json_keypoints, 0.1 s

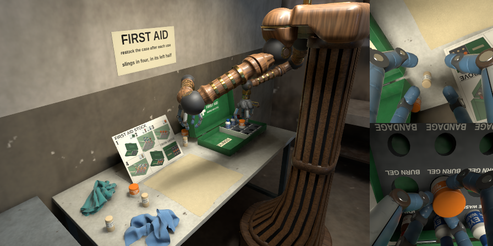R 463 -316 882, 2 5 -100, 78 62 4, 33, tips 0 -8 177, 45 -1 178, -1 44 178, -10 3 178. L 593 238 1029, 0 0 -100, -25 97 0, 66, tips 0 43 179, 43 0 179, 0 -43 179, -42 0 179. Base. Camera -279 1429 1678, 56 -73 -40, -81 -59 -5
{"right": {"points": [461.1, -321.8, 1002.0, 442.5, -332.2, 881.0, 483.8, -299.7, 883.3], "thumb": [0.0, -8.0, 177.1], "index": [45.4, -0.6, 178.1], "middle": [-0.8, 44.3, 178.3], "ring": [-9.8, 2.6, 178.3]}, "left": {"points": [593.2, 238.6, 1149.1, 582.4, 279.9, 1029.0, 604.0, 196.9, 1029.1], "thumb": [0.0, 42.8, 179.1], "index": [42.6, 0.1, 178.9], "middle": [-0.1, -42.6, 178.9], "ring": [-42.3, 0.3, 179.0]}, "base": [0.0, 0.0, 0.000]}

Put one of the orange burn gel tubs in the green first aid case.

{"right": {"points": [461.0, -322.0, 997.3, 448.3, -327.9, 876.6, 478.1, -304.3, 878.3], "thumb": [0.0, 3.4, 170.1], "index": [25.4, 5.2, 171.1], "middle": [5.0, 23.3, 170.3], "ring": [10.0, 0.0, 165.0]}, "left": {"points": [593.2, 238.8, 1149.0, 582.4, 279.9, 1028.9, 604.0, 197.0, 1029.2], "thumb": [0.0, 42.4, 179.1], "index": [42.2, 0.1, 178.9], "middle": [-0.1, -42.2, 178.9], "ring": [-42.4, 0.3, 178.9]}, "base": [0.0, -0.1, 0.000]}
